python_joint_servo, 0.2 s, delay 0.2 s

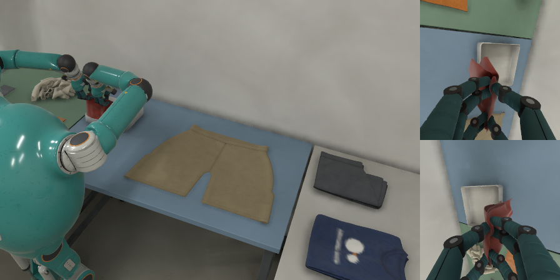R joints 110 21 -86 83 -106 68 79, 523 132 1001, 47 17 -87, -85 -16 -49, 0, tips 0 -8 146, 12 8 146, -12 6 148. L joints 76 69 -58 119 -116 82 77, 512 215 998, 49 0 -87, 86 16 48, 0, tips 0 11 144, 12 -7 145, -12 -3 146. Torso joints 478. Base. Camera -746 -1059 2093, 71 36 -60, 51 -85 9
right.servo_j([1.924, 0.371, -1.493, 1.457, -1.853, 1.186, 1.386])
right.gripper.move(0.000)
right.move_thumb(0.000, -0.008, 0.146)
right.move_index(0.012, 0.008, 0.146)
right.move_middle(-0.012, 0.006, 0.148)
left.servo_j([1.334, 1.199, -1.005, 2.073, -2.016, 1.432, 1.340])
left.gripper.move(0.000)
left.move_thumb(0.000, 0.011, 0.144)
left.move_index(0.012, -0.007, 0.145)
left.move_middle(-0.012, -0.003, 0.146)
torso.move(0.478)
base.move(0.000, 0.000, 0.000)

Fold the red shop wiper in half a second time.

right.servo_j([1.900, 0.287, -1.507, 1.238, -1.903, 1.101, 1.280])
right.move_thumb(0.000, 0.007, 0.138)
right.move_index(0.012, 0.000, 0.142)
right.move_middle(-0.012, -0.007, 0.141)
left.servo_j([1.334, 1.168, -1.043, 1.927, -2.112, 1.329, 1.255])
left.move_thumb(0.000, 0.001, 0.140)
left.move_index(0.012, -0.001, 0.143)
left.move_middle(-0.012, 0.005, 0.142)
